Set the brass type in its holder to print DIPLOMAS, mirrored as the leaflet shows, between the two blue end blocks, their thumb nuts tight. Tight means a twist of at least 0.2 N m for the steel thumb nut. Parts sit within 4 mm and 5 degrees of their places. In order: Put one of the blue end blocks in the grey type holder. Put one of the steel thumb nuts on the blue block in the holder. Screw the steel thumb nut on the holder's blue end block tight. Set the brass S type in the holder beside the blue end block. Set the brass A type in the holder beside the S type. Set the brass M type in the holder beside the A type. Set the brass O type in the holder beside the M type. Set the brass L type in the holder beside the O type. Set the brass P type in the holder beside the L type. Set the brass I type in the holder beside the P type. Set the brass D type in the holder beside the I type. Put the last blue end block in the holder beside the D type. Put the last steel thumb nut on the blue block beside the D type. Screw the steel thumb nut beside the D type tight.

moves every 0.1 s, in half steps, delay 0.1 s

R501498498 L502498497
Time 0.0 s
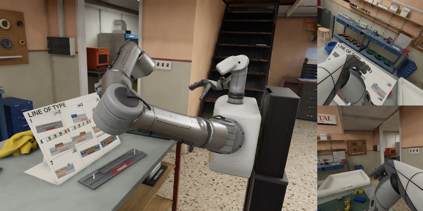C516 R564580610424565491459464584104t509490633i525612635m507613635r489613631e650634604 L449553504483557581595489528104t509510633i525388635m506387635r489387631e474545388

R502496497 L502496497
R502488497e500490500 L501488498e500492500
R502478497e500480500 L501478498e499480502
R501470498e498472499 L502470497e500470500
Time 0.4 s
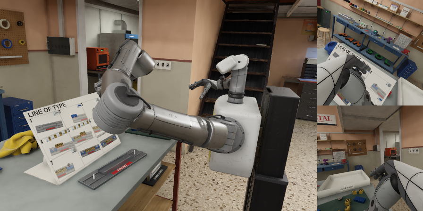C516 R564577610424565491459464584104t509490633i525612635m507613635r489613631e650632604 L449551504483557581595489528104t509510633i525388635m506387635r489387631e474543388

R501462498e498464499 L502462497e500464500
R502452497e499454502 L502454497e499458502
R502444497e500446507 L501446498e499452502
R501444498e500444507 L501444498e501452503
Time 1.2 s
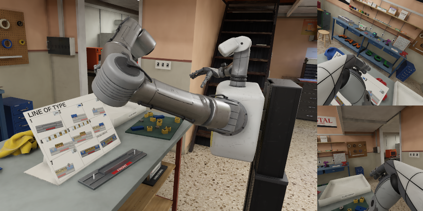C516 R564558610425565491459464584104t509490633i525612635m507613635r489613631e650612605 L449531504483557580595489528104t509510633i525388635m506387635r489387631e474524388

R501456498e499458502 L502456497e499460502
R501456498e499458502 L501456498e499460502
R501458498e500460500 L501458498e499460502
R502458497e500460500 L502458497e500460500
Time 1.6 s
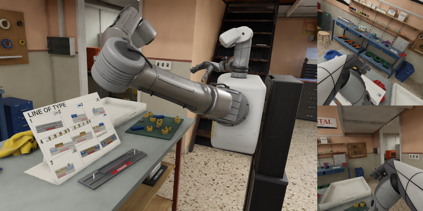C516 R564549610425565491459464584104t509490633i525612635m507613635r489613631e650603605 L449522504483557580595489528104t509510633i525388635m506387635r489387631e474515388

R502460497e498462499 L502460497e500460500
R502456497e500458500 L502456497e500460500
R502458497e500460500 L502458497e500460500
R502456497e499458502 L502458497e500460500
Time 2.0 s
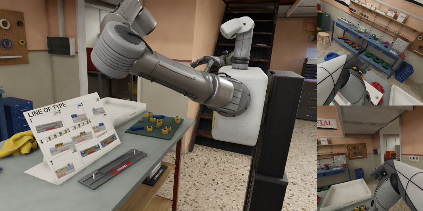C516 R564540610425565491459464584104t509490633i525612635m507613635r489613631e650594605 L449514504483557580595489528104t509510633i525388635m506387635r489387631e474506388

R501458498e498462499 L502460497e500460500
R501456498e500458500 L502456497e499458502
R502456497e500458500 L502456497e499460502
R502456497e499456502 L501454498e499458502
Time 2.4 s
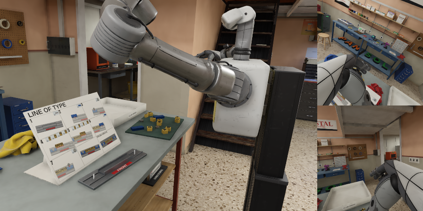C516 R564531610425565491459464584104t509490633i525612635m507613635r489613631e650585605 L449505504483557580595489528104t509510633i525388635m506387635r489387631e474498388

R502456497e499458502 L501458498e499460502
R502456497e499458502 L502458497e500460500
R502456497e500458500 L502458497e500460500
R502460497e499462497 L502458497e500460500
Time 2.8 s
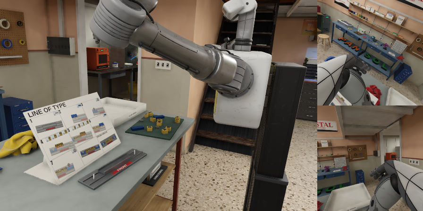C516 R564523610425565491459464584104t509490633i525612635m507613635r489613631e650576605 L449496504483557580595489528104t509510633i525388635m506387635r489387631e474489388

R501466498e499468495 L502464497e498462499
R501474498e498478492 L502474497e498468499
R502482497e499486495 L502484497e498480499
hold
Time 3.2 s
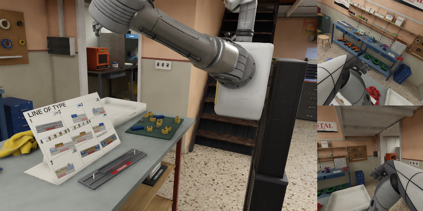C516 R564517610424565491459464584104t509490633i525612635m507613635r489613631e650571604 L449491504483557580595489528104t509510633i525388635m506387635r489387631e474482388

hold
hold
B500505500
B500516500
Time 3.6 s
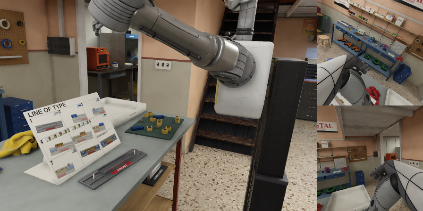C516 R564517610424565491459464584104t509490633i525612635m507613635r489613631e650571603 L449491504483557580595489528104t509510633i525388635m506387635r489387631e474482387

B501530500
B501543500
B502554500
B502560499
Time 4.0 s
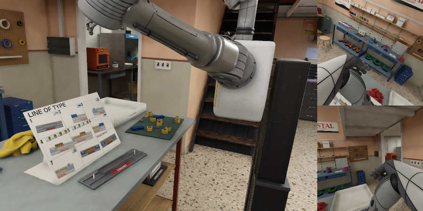C516 R558517594424565491459464584104t509490633i525612635m507613635r489613631e644570588 L443490487483557580595489528104t509510633i525388635m506387635r489387631e468482370

B502562499
B501559500
B501552500
B501543500
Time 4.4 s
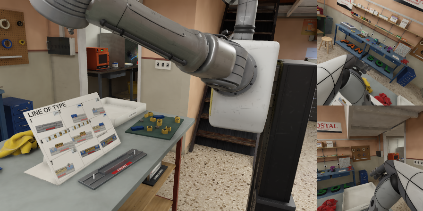C516 R549517571425565492459464584104t509490633i525612635m507613635r489613631e635571565 L434491464483557581595489528104t509510633i525388635m506387635r489387631e459482349

B501530500
B500516500
hold
hold
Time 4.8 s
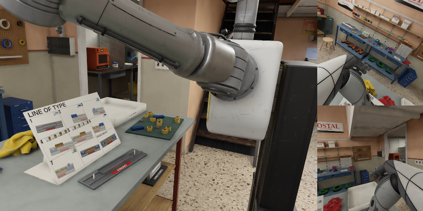C516 R546517562425565492459464584104t509490633i525612635m507613635r489613631e632571556 L430491456483557581595489528104t509510633i525388635m506387635r489387631e456482341

hold
hold
hold
hold
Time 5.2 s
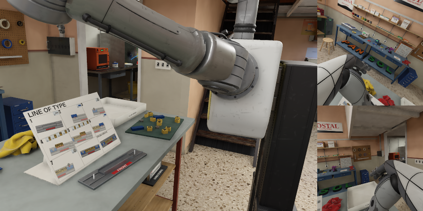C516 R546517564424565491459464584104t509490633i525612635m507613635r489613631e632571557 L431490457483557580595489528104t509510633i525388635m506387635r489387631e456482341

hold
hold
hold
R502498497499500502500
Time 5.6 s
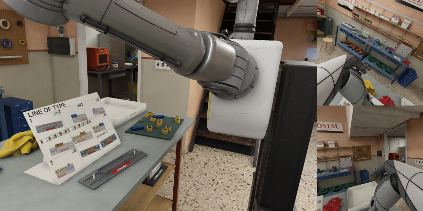C516 R546517564424565491459464584104t509490633i525612635m507613635r489613631e632571557 L431490457483557580595489528104t509510633i525388635m506387635r489387631e456482341

R494494490495498504500
R483488481490492510500e496500502
R474482473480488519500e495502501
R466476467472484525500e492506502
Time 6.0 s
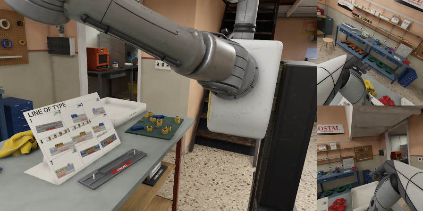C516 R543515560421558483458468585104t509490633i525612635m507613635r489613631e632571557 L431490457483557581595489528104t509510633i525388635m506387635r489387631e456482341

R461468459461480531500e488506505
R458460453450476536500e484508504
R459450447437472538500e483510506
R462440446423466541500e479512504
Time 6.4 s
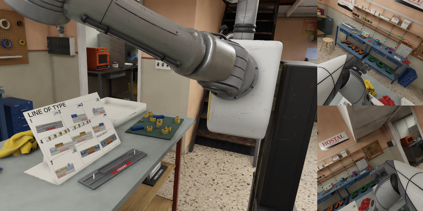C516 R534506550416528453449488585104t509490633i525612635m506613635r489613631e629572559 L431490457483557580595489528104t509510633i525388635m506387635r489387631e456482341

R469432450410462540500e477514503
R475424463396460540500e476516502
R481420480384456537500e476518502
R486424504373450533500e473520503
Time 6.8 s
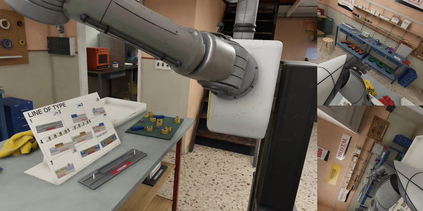C516 R528488541434463434425526560104t509490633i525612635m506613635r489613631e625574560 L431490457483557580595489528104t509510633i525388635m506387635r489387631e456482341

R487432531364446528500e471520502
R482448559355442523500e471520502
R472472585348440519500e471520502
R458504605341440515500e472518500
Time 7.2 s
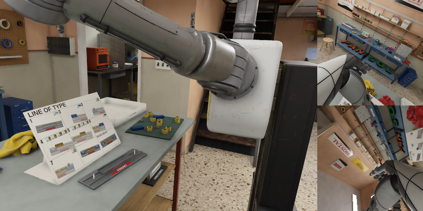C516 R525475555464408486409538484104t509490633i525612635m506613635r489613631e619578560 L431491457483557580595489528104t509510633i525388635m506387635r489387631e456482341

R441538614341440512500 L502498497
R427576615339442511500
R417612609340448510500e476512502
R412642597343458509500e479506504
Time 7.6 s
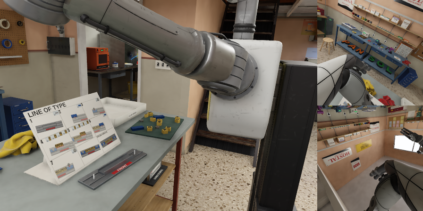C516 R509490583457440568428477434104t509490633i525612635m506613635r489613631e613582560 L431491457483557580595489528104t509510633i525388635m506387635r489387631e456482341

R415662580350472508500e480502507
R425676558360486507500e479500509
R437684538370498506500e481500510
R451682518380508505500e480498511
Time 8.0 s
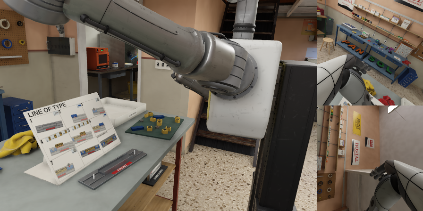C516 R492530597447521582438424480104t509490633i525612635m506613635r489613631e608584560 L431491457483557580595489528104t509510633i525388635m506387635r489387631e456482341

R467676502392516503500e480496511
R480668491405522501500e481498510
R492652482418526499500e481498510
R502632476430528497500e481496510
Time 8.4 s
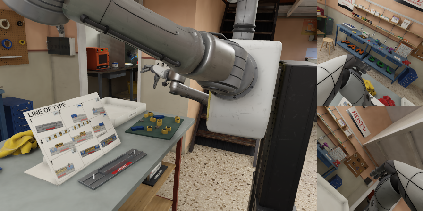C516 R487567595456571556442431542104t509490633i525612635m506613635r489613631e604585561 L431491457483557580595489528104t509510633i525388635m506387635r489387631e456482341

R510614474444530493500e483498509
R514594476456528493500e483498509
R516572479466522494500e485498505
R514552483475518495500e488498505
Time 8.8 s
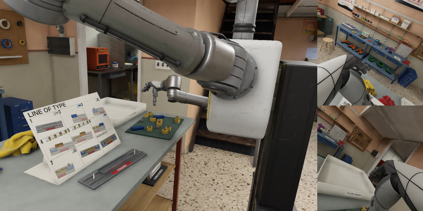C516 R490589590468588536451453573104t509490633i525612635m506613635r489613631e602585562 L431491457483557581595489528104t509510633i525388635m506387635r489387631e456482341

R512534486484512495500e488498505
R508518491491506495500e491500504
R505504496497502498500e492500502
R501498498e495500501
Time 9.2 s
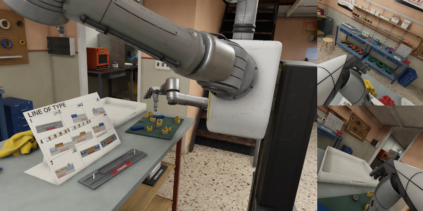C516 R491595588472591530455460580104t509490633i525612635m506613635r489613631e602585562 L431490457483557581595489528104t509510633i525388635m506387635r489387631e456482341

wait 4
R502496497
R503494495
hold
hold
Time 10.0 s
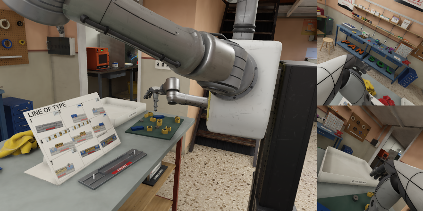C516 R491594588472591530455460580104t509490633i525612635m506613635r489613631e602584562 L431491457483557581595489528104t509510633i525388635m506387635r489387631e456482341

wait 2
Ri498500500m499490500r500496501
Ri495500500m499463491r499475499
Ri493500500m499442467r499439478
Ri494500499m501450451r500438450
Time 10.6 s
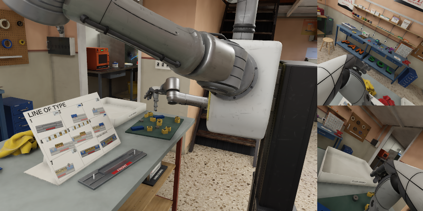C516 R491594588472591530455460580086t509490633i520612635m506572624r487580628e602584562 L431491457483557581595489528104t509510633i525388635m506387635r489387631e456482341

Rr502463445
Rm501493482r502491464
Rm501498492
Rm500500494r500500496
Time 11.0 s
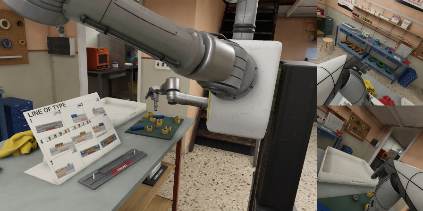C516 R491594588472591530455460580071t509490633i517608636m507547584r489543573e602584562 L431491457483557581595489528104t509510633i525388635m506387635r489387631e456482341

R499502497t501504501i499500500m500500496
R493512496495500501500t501508501i499497500
R483526490486500504500t502510501i500494500
R470546485475498504500t501510500i500491500
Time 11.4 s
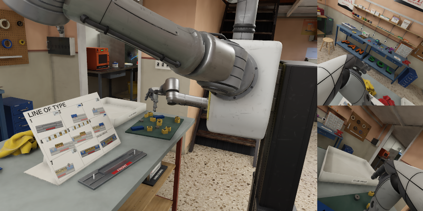C516 R489597587471592526455463581061t510498634i516604636m507547580r489543571e600586561 L431490457483557581595489528104t509510633i525388635m506387635r489387631e456482341

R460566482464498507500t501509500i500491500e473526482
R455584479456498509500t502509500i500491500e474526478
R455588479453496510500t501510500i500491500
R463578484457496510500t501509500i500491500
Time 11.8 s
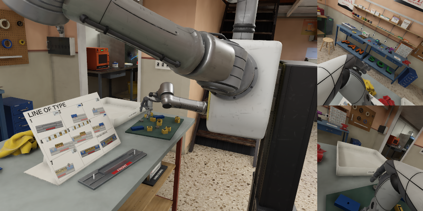C516 R480614581467594497454487588043t512510634i516592636m507547580r489543571e595592556 L431490457483557581595489528104t509510633i525388635m506387635r489387631e456482341

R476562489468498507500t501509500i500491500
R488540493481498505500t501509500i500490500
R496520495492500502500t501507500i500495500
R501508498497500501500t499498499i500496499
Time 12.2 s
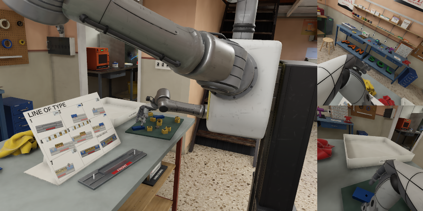C516 R476624579464591481454500589027t514520634i516581636m507547580r489543571e593594554 L431491457483557581595489528104t509510633i525388635m506387635r489387631e456482341

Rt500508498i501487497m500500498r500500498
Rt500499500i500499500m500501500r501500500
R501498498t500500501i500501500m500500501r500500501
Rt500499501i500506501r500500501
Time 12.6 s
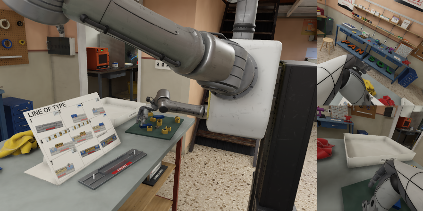C516 R476624579464591481453500589025t514521634i517577635m507547580r490543571e593594554 L431490457483557581595489528104t509510633i525388635m506387635r489387631e456482341

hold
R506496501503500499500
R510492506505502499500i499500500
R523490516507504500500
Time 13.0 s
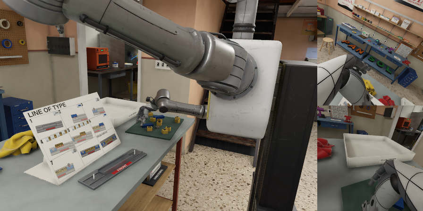C516 R476624580464592483454499589025t514522634i517579635m507547581r489543571e594594554 L431491457483557581595489528104t509510633i525388635m506387635r489387631e456482341

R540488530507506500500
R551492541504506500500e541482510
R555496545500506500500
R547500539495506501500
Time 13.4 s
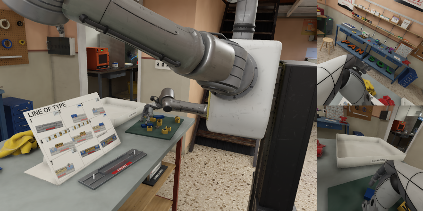C516 R486623588464592487458496591025t514522634i516579635m507547581r489543571e602591555 L431490457483557581595489528104t509510633i525388635m506387635r489387631e456482341

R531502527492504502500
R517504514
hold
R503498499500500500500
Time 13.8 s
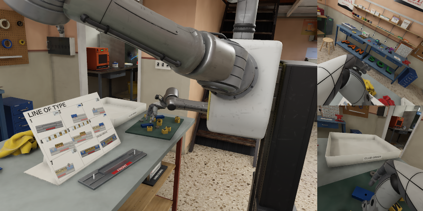C516 R490624592463591484459500591025t514522634i516579635m507547581r489543571e606589556 L431491457483557581595489528104t509510633i525388635m506387635r489387631e456482341

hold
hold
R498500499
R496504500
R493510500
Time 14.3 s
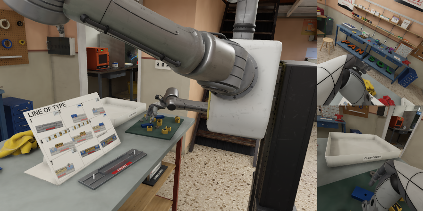C516 R489624592463591484459500591025t514522634i516579635m507547581r489543571e605590556 L431490457483557581595489528104t509510633i525388635m506387635r489387631e456482341

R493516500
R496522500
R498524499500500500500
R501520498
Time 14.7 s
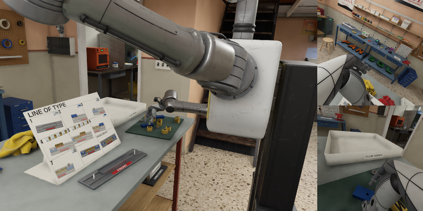C516 R488629593463591483459500591025t514522634i516579635m507547581r489543571e603591554 L431491457483557581595489528104t509510633i525388635m506387635r489387631e456482341

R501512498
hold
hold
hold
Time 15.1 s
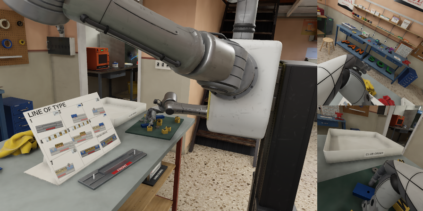C516 R488631593463591483459500591024t514522634i516579635m507547581r489543571e603592554 L431490457483557581595489528104t509510633i525388635m506387635r489387631e456482341

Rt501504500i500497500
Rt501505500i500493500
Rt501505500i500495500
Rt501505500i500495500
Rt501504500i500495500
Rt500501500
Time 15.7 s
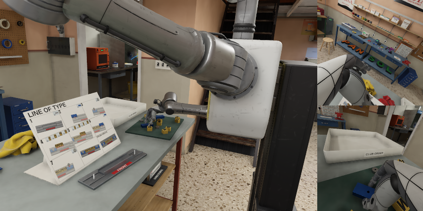C516 R488631593463591483459500591015t515529634i516572636m507547580r489543571e603592554 L431490457483557581595489528104t509510633i525388635m506387635r489387631e456482341

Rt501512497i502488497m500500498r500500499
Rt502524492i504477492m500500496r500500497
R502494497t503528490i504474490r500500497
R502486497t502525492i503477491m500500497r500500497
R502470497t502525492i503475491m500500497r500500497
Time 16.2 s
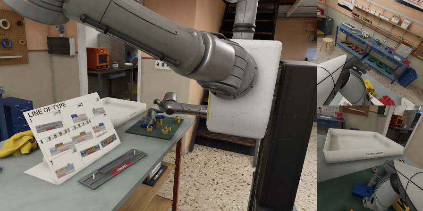C516 R488630592463591483459500591012t515531634i517571635m507547577r489543569e603592554 L431491457483557581595489528104t509510633i525388635m506387635r489387631e456482341

R500454493t502523493i504477492m500500497r500500497
R494444478504498500500t502522493i504479493m500500497r500500497e495488516
R488444456511496502500t502520494i503481494m500500497r500501497e492498507
R477452427517496503500t502519494i502482494m500500497r500501497e484516488
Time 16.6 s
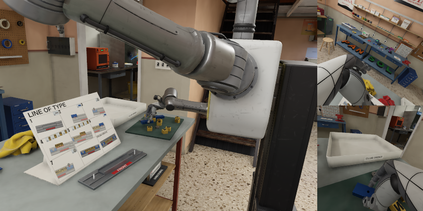C516 R487621590463592485459498591012t515530634i517570635m507547573r489544565e603590556 L431491457483557581595489528104t509510633i525388635m506387635r489387631e456482341

R469466397521494503500t502518495m500500497r500501497e471534470
R461476379524492502500t502518495i503483495m500500497e459544458
R458482368524490502500t501517495m500501498r500501498e450548455
R458486365521488500500t501517495i502484495m500501498e442544453
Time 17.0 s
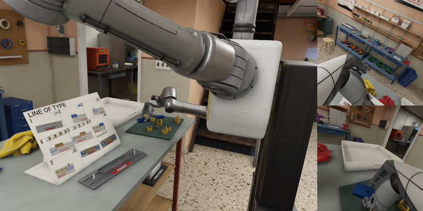C516 R481615569461592499455482587012t515530634i517571635m507547569r489545561e596599548 L431490457483557580595489528104t509510633i525388635m506387635r489387631e456482341

R457490367519488499500t501517495m500501499r500502499e436540451
R457492367514488499500t502517495e431536451
R458494368511486497500t502518495e427534451
R458494368507486495500t502517495e423530449
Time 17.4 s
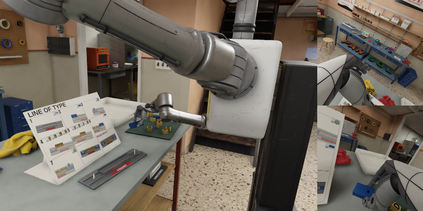C516 R472613541461592508448471581013t515530634i516571635m507548568r489547560e583607537 L431491457483557581595489528104t509510633i525388635m506387635r489387631e456482341

R457496369505486496500t502517495e421524445
R457498369502484497500t502517495e423520442
R457500369499484495500t502517495i503483495e425516438
R458500372494484494500t501518495e426510437
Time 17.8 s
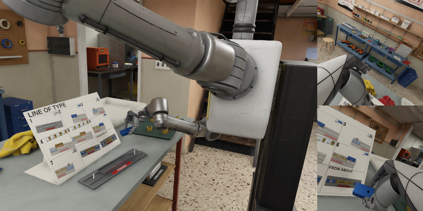C516 R463612513463593508439470574013t515530634i516571635m507548568r489547560e567611524 L431491457483557581595489528104t509510633i525388635m506387635r489387631e456482341

R458502372490482494500t501518495e431506435
R460504373488482493500t501518495e437504434
R460506373483482493500t501518495e439500433
R459506375481482494500t501518495e440494445
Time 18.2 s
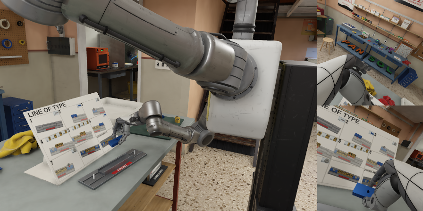C516 R454613485468595498430478567013t515530634i517571635m507548568r489547560e553612510 L431491457483557581595489528104t509510633i525388635m506387635r489387631e456482341

R458508377476480493500t501518495e437484466
R461514383475480495500t501518495e436478486
R465518392472482496500t501518495e443478495
R472524412475486495500t501518495e451480504
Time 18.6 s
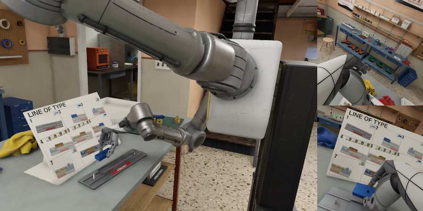C516 R446616458474594479420491560013t515530634i517571635m507548568r489547560e541609504 L431491456483557581595489528104t509510633i525388635m506387635r489387631e456482341

R479526437480490498500t501518495e466484506
R489524464487494499500t501518495e486494504
R497520485493496500500t501518495
R501512498t501518495
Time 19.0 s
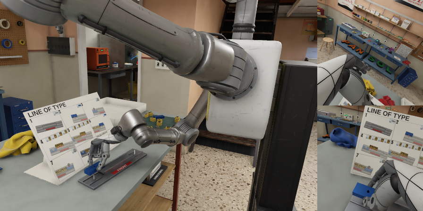C516 R442622445478592467416500555013t515530634i517571635m507548568r489547560e537607504 L431491456483557581595489528104t509510633i525388635m506387635r489387631e456482341

R502504504t501518495
Rt501518495
Rt501518495
Rt501518495
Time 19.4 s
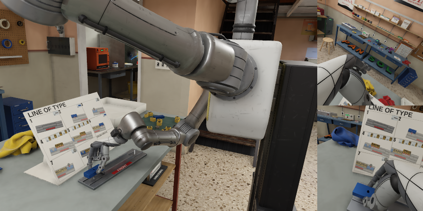C516 R442623445478591466416500555013t515530634i517571635m507548568r489547560e537607504 L431491456483557581595489528104t509510633i525388635m506387635r489387631e456482341

Rt501518495
Rt501518495
R502498504t501518495
Rt501518495
R503498502t501518495
Rt501518495
Rt501518495
Rt502518495
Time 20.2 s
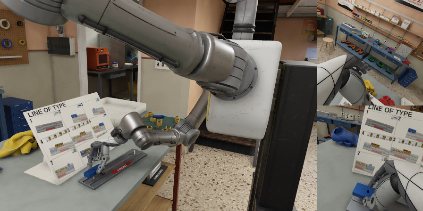C516 R442623446478591466416500555013t515530634i517571635m507548568r489547560e537607505 L431491456483557581595489528104t509510633i525388635m506387635r489387631e456482341

R501500503t502518495
R499504506497502501500t502518495
R499508506t502518495
R501510505t502518495
R502508504t502518495
